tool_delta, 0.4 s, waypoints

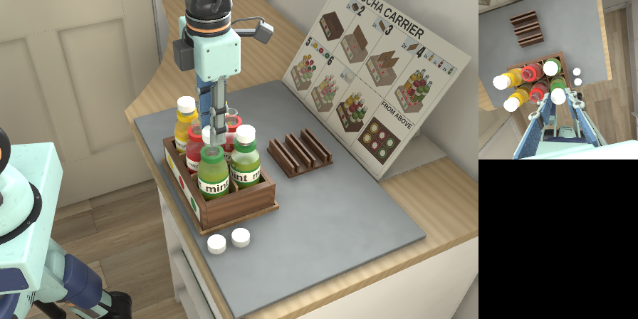R -43 514 636, 0 100 0, 43 0 -90, 33. Base. Camera 738, 0 68 73, 100 0 0

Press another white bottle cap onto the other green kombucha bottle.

R500499509500500500488
